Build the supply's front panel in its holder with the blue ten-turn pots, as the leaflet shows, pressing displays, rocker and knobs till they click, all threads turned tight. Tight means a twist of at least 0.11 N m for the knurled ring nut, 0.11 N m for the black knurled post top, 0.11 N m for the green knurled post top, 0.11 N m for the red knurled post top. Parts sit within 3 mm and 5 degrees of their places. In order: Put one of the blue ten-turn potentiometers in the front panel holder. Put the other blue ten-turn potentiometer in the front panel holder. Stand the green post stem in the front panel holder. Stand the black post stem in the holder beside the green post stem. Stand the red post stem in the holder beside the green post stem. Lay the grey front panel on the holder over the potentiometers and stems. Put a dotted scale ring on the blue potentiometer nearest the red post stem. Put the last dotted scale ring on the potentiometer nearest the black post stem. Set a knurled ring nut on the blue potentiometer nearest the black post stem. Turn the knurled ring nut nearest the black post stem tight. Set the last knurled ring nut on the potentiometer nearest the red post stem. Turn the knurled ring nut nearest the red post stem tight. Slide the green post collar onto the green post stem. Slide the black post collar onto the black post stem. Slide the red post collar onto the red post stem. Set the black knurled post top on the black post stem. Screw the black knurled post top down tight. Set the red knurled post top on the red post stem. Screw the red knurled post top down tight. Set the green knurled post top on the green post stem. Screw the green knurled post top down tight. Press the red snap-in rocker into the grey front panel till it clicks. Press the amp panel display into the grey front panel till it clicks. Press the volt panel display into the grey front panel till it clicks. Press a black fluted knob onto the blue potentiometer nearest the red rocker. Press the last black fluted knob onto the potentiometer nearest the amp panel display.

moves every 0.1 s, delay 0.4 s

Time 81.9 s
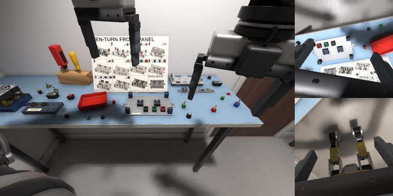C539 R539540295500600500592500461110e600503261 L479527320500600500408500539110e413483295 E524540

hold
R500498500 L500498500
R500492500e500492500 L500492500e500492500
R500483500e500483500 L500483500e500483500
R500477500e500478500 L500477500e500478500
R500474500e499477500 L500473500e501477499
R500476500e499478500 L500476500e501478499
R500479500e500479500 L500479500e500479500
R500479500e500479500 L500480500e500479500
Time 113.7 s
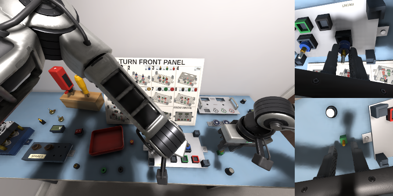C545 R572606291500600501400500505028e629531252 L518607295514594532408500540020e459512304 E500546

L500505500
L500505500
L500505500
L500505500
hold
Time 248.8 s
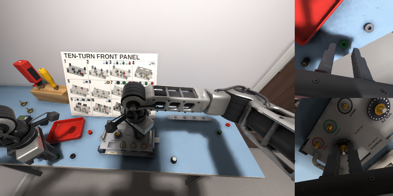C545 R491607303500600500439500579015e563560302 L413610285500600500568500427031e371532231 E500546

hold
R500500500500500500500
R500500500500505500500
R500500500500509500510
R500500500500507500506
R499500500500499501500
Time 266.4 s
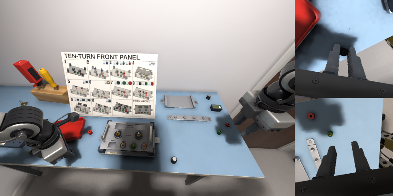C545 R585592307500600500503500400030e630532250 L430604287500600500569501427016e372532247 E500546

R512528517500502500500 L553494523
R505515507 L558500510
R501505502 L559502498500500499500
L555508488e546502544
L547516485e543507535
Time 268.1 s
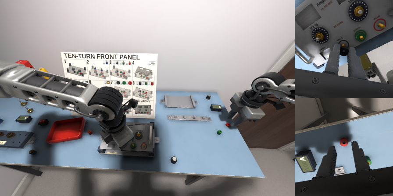C545 R595610323500600500497500400030e626537260 L477603293500600500568500427016e407531297 E500546

L500506500
L500506500
L500505500
L500505500
L500505500
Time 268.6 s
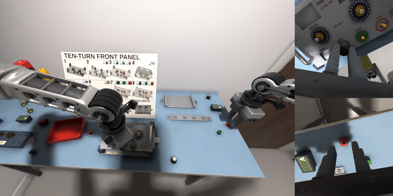C545 R595610323500600500497500400030e626537260 L477605293500600500568500427016e407532297 E500546

L500505500
L500505500
L500503500
hold
hold
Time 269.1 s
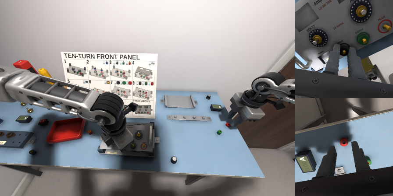C545 R595610323500600500497500400030e626537260 L477607293500600500568500426016e407534297 E500546

L500500500
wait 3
R500508500501501500500 L500500500500500500510
R500516500 L500500500500500500507
R500517499
R500513500 L499498500
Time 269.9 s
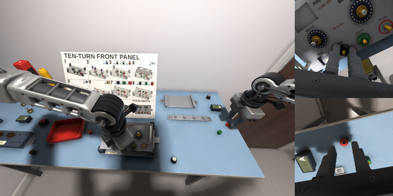C545 R595611323500600500497500400030e626537260 L477608293500600500568500426016e408534297 E500546

R500508500 L497489500
R500503500500500500470 L491479501
R500500500 L474474501
L457474502
L447477502
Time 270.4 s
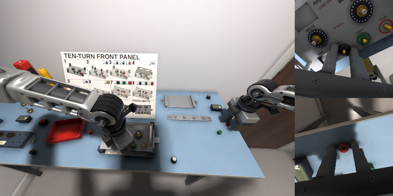C545 R595617322500600500496500400030e626539261 L477606293500600500568500427023e407533297 E500546

L444480503500501500505
L444482503
L444484503
L444486503
L446490503
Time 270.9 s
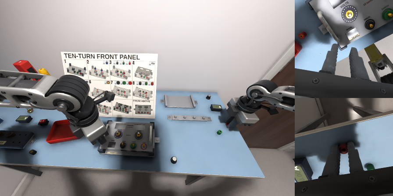C545 R595617323500600500496500400016e626539261 L454593294500600500567500426028e385526276 E500546

L458498502
L472505501499500501503
L486506501
hold
hold
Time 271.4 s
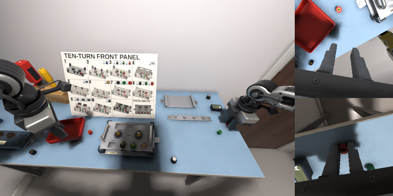C545 R595617323500600500496500400016e626539261 L426587295501600501567500426028e372528247 E500546

hold
hold
hold
R500486500 L495497499501491500500
R498470499 L487495498501481500500
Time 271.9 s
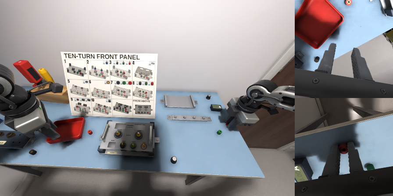C545 R595617323500600500496500400016e626539261 L423588295500600500567500426031e372529244 E500546

R488456497 L474504495500471500500
R477451493 L462516493500464500500
R462459489 L455525492500460500497
R450472485 L452529491500460500500e502508464
R443486483e491500523 L454532491500461500500e503507471
R440495482e486500530 L459533493501463500500e503506480
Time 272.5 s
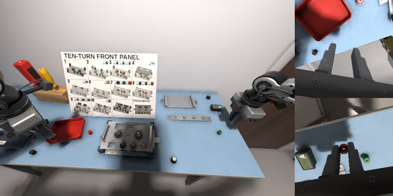C545 R590600321500600501496501400016e627535259 L412591293500600500591500458031e371531234 E500546

R439499482 L471529495501470501500
R439500482 L484522497500479501500
R439501482 L494512498500489500500
R439501482500501500500
R439500482e458506543
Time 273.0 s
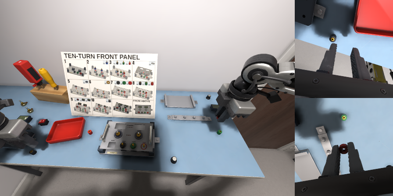C545 R563593313501600500496500400016e621536272 L391606289500600500598500522028e372534221 E500546

R440500482e450504541
R440501482
R440503482
R442509483
R447516485
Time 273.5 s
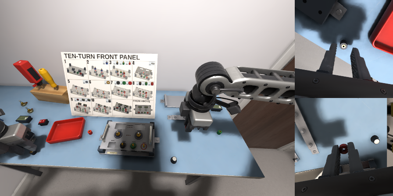C545 R527593301501600501495501400016e599539295 L389610288500600501593500536028e372534221 E500546

R463521489
R481523494
R493515498
hold
hold
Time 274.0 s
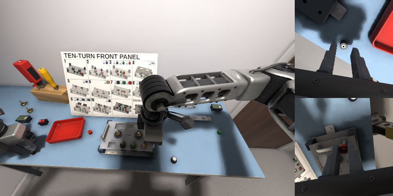C545 R500597293501600500495500400016e569545306 L389610288500600501593500536028e372534221 E500546

hold
R506491501 L503487501500496500500
R514483501 L509474502500491500496
R529484501 L526468505500486500500
R543488502 L542471508499482500500
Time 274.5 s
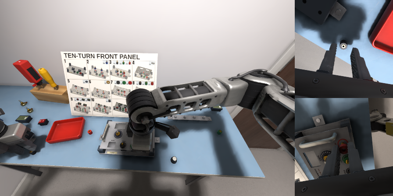C545 R497602292501600500495500400016e568547306 L389609288500600500593500536028e372534221 E500546

R551491503 L554480510499482500500
R553493503499500500500 L559491510500483500500
R551496502 L560497510500484500500
R547499502 L560499511500484499500e508489560
R533506501 L561500511500484499500e515488565
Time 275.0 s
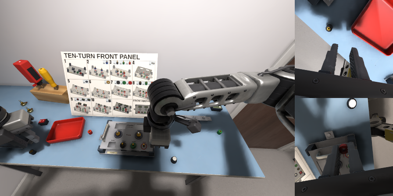C545 R517595293500600500495500400016e586542302 L408596292499600500579500561024e371532229 E500546

R518513501 L561501511500484499500e524490568
R507511501500500500500 L560501511500484499500e530492565
R502503501 L560500511500484499500e537494562
L559502511500484500500e544497558
L556506510500484500500e545500550
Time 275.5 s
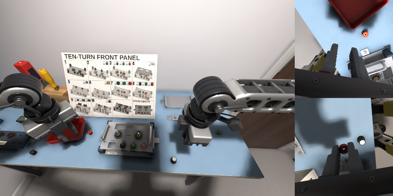C545 R535597294500600500495500400016e607541288 L438596298499600500561500579024e377527262 E500546

L543511508500486499500
L527513505500489499500
L512509502
hold
hold
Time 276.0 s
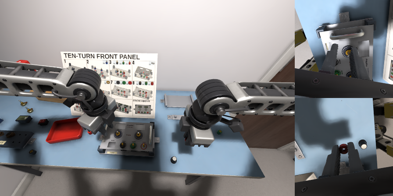C545 R536598294500600500495500400016e607541287 L469600303500600499534501594024e399527291 E500546

hold
hold
L500508500501500500500
L499515500
L499516500
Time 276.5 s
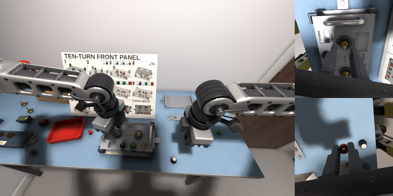C545 R536598294500600500495500400016e608541288 L471601304500600499531501595024e402528293 E500546

L500512500
L500507500
hold
hold
L500500500500500500483
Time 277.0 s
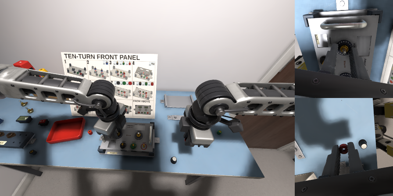C545 R536598294500600500495500400016e608541288 L471607304500600500531500595024e402531294 E500546

hold
hold
hold
hold
hold
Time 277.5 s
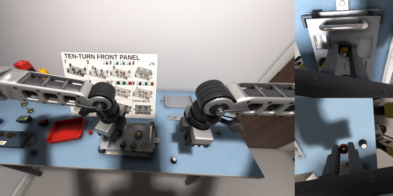C545 R536598294500600500495500400016e608541288 L471608304500600500531500595014e402532294 E500546

L500500500500522500500
L500500500500545500500e501494502
L500500500500554500500
L500500500500552500500
R500500500 L500500500500540500500
L500499500500527500500
R500500500 L500500500500494500500
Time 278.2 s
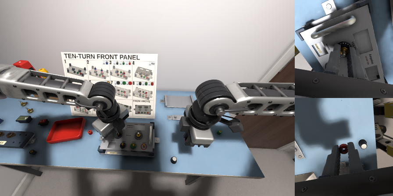C545 R536598294500600500495500400016e608541288 L471607304500600500581500559014e402530294 E500546

hold
hold
hold
hold
L500500500500522500500
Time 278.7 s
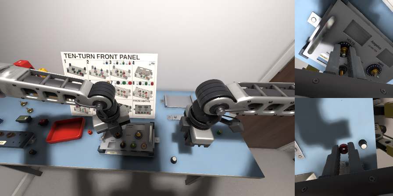C545 R536598294500600500495500400016e608541288 L471607304500600500589500545014e402530294 E500546

L500500500500544500500e502494501
L500500500500553500500
L500500500500554500500
L500500500500554500500e502494501
L500500500500550500500
L500500500500532500500
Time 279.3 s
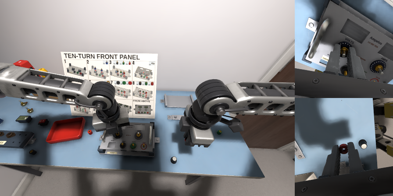C545 R536598294500600500495500400016e608541288 L471607304500600500600500495014e403528294 E500546

hold
hold
hold
hold
L500500500500522500500
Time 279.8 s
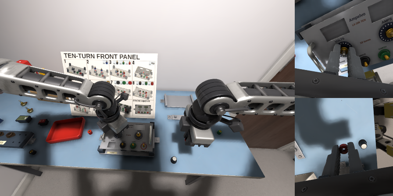C545 R536598294500600500495500400016e608541288 L471607304500600500574500433014e403526294 E500546

L500500500500544500500
L500500500500553501500e503493502
L500500500500554501500
L500500500500554500500
L500500500500550500500
L500500500500532500500
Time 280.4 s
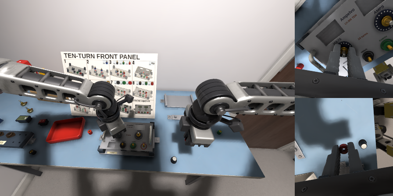C545 R536598294500600500495500400016e608541288 L471607304500600500532500405015e404525295 E500546

hold
hold
hold
L500500500500501500510
L500500500500501500506
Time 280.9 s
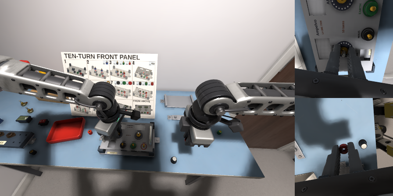C545 R536598294500600500495500400016e608541288 L471607304500600500465500406015e405524295 E500546

hold
hold
hold
hold
hold
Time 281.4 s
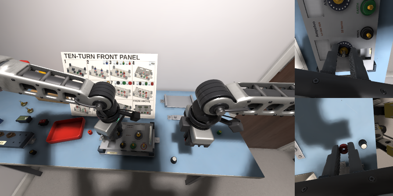C545 R536598294500600500495500400016e608541288 L471607304500600500464500407021e404524295 E500546

hold
L500486500e499489498
L497472499500499500500e495482494
L482466496500497500500e480482482
R499499500 L465468494500494500500e464484468
R492493499 L450478491500494500500
R482487499 L443489489499494500503
R467488499 L440496489499494500500
R454492498 L440500489499495500500
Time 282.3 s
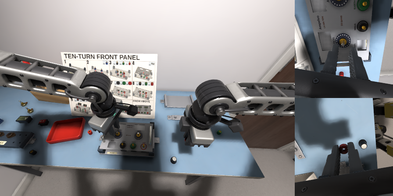C545 R535598294500600500495500400016e608541288 L463594303500600501469501405021e396517287 E500546

R447497498 L439501489500495501500
R446501498 L439501489500495501503
R450510497 L439501489500495501500
R456517497 L439502489499495501500
R472521499 L440507489499494501500
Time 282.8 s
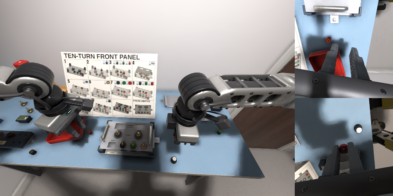C545 R516593293500600500495500400016e588542301 L431591297501600500479500402024e374524253 E500546

R487520500 L442515490500494501500e504520458
R497513500 L450527491500494501500e505516470
L461538493499494501503e503508483
R501501500 L477538496499495501500e500497496
L490530498500496501500e499494503
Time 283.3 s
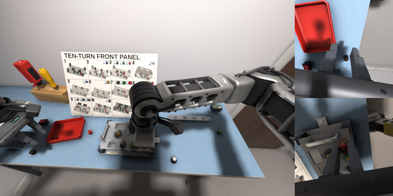C545 R498601292500600500495500400016e568547306 L400594290501600500489500401027e372536223 E500546

R500500500 L497516500e499495504
hold
hold
hold
hold
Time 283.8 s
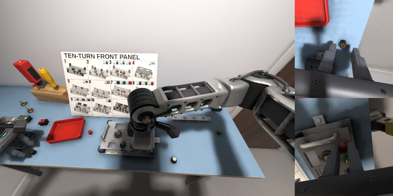C545 R497602292500600500495500400016e568548306 L389610288500600499497499400030e372537220 E500546

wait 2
R499501501
R499503501
R499505501
R499505500
R500505500
R500505500
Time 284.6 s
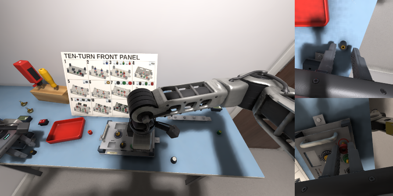C545 R497603292500600500495500400016e568548306 L389610288500600500497500400030e372537220 E500546

R500506500
R500506500
R500505500
R500505500
R500505500
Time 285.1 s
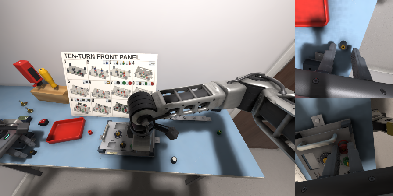C545 R497606292500600500495500400016e568550305 L388610288500600500497500400030e372537220 E500546

R500504500
hold
hold
R500500500
hold
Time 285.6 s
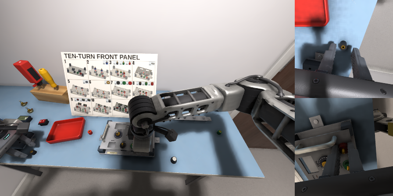C545 R497608292500600500495500400016e568551305 L388610288500600500497500400030e372537220 E500546

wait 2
R500500500500500500510 L499507501
R500500500500500500507 L499514501e498493508
L499515501e498492509
R500498500 L500512500e499495506
R500486500 L500506500
R502471500 L500502500500501500470
R513457501
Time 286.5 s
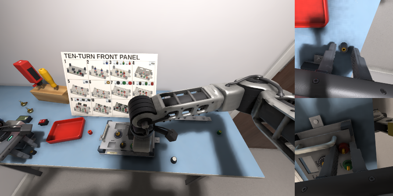C545 R497608292500600500495500400023e568551305 L388615288500600499497499400030e372534223 E500546

R525451501
R541459502
R555473502500500499503
R563486502
R565495503500500500503
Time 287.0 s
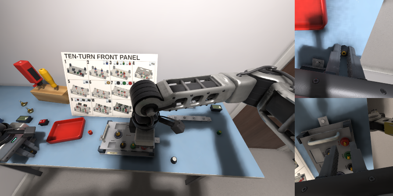C545 R502591293500600500495500400023e573542306 L388617289500600500496500400014e372534224 E500546

R566499503
R567501502499500499500
R566501502
R566501502
R565503502
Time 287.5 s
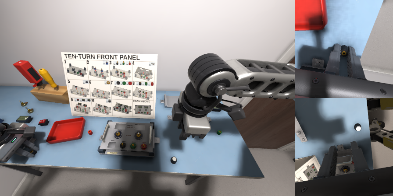C545 R535584295499600501495501400028e607537289 L388617289500600500496500400014e372534224 E500546

R562506502500500499503
R547511502
R530514502
R514509501
R505503500
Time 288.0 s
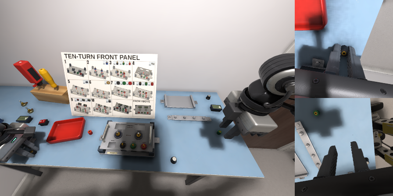C545 R570585296500600500495500400030e628533254 L388617289500600500496500400014e372534224 E500546

hold
hold
hold
hold
L501486500501494500500
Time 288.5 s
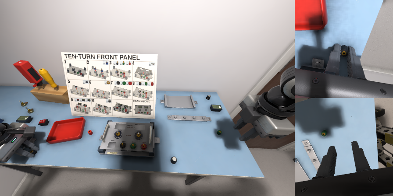C545 R578589297500600500495500400031e630532247 L388617289500600500496500400014e372534224 E500546

L502471500501487500500
L508461500500475500500
L515458501499464500500
L525463501499459500500
L534471501500458500500e499501512
L544481502500459500500
L550489503500459499500
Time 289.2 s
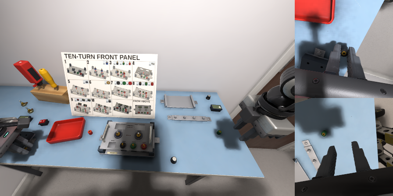C545 R578589297500600500495500400031e630532247 L391604289500600501524501403014e372535220 E500546

L554495503500460499500
L556498503500462499500
L557500503500462499500
L557501503500462499500e514483562
L558500503501462500500
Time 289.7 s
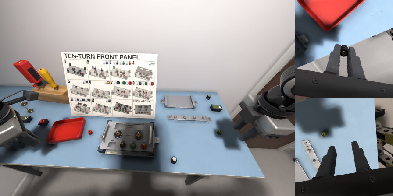C545 R578588297500600500495500400031e630532247 L416591290500600501588501453014e371532233 E500546

L558499503501461500500
L559501503500460499500
L559503503500458498500
L557507503501457498500
L551514503501458499500
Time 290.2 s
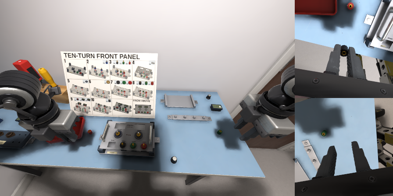C545 R578588297500600500495500400031e630532247 L444591292499600501599501514014e380522268 E500546

L538519503500463499500e540509531
L522521503500471499500
L509517501501481499500
L502509500501491499500
L500502501
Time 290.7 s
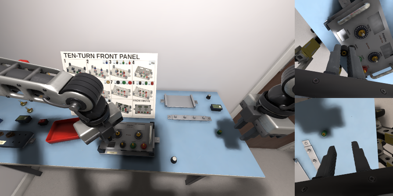C545 R578588297500600500495500400031e630532247 L474597293499600501557500582014e405523295 E500546

hold
hold
hold
L500500500
L501501499
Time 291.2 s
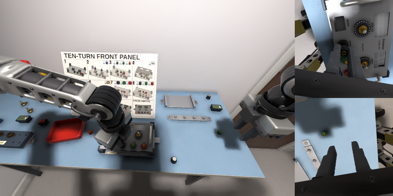C545 R578588297500600500495500400031e630532247 L477601294500600501542499591014e407527297 E500546

L501502498499500500500
L501503498
L500504499
L500504500
L500504500
L500504500
L500504500
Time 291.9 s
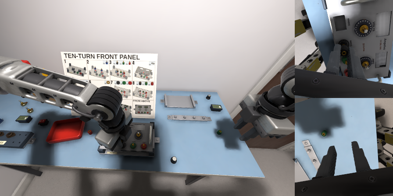C545 R578588297500600500495500400031e630532247 L477603293500600500542499591014e408527297 E500546

hold
hold
L500500500
hold
hold
hold
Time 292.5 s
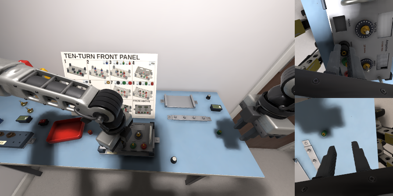C545 R578588297500600500495500400031e630532247 L477604293500600500542499591014e408528297 E500546

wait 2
L500500500500524501504
L500500500500549501500
L500500500500559501500e503491502
Re500500500 L500500500500559500500
L500501501500559500500
L500500501500559501500e502493501
L500500501500559501500
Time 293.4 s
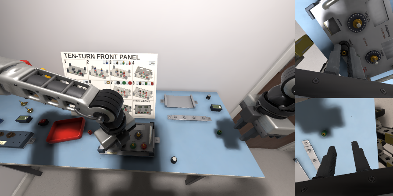C545 R578589297500600500495500400031e630533247 L477605293500600500590500543014e409528298 E500546

L500500501500559500500e504491501
L500500500500559500500
L500500500500560500500
L500500500500560500500
L500500500500559500500e504492500
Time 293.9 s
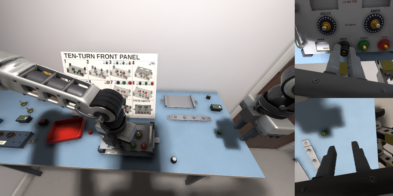C545 R578589297500600500495500400031e630532247 L477604293499600500586500448014e410523298 E500546

L501500500500559500500
L501500500500559500500
L501500500500559500500
L501500500500560500500e502493500
L501500500500560500500
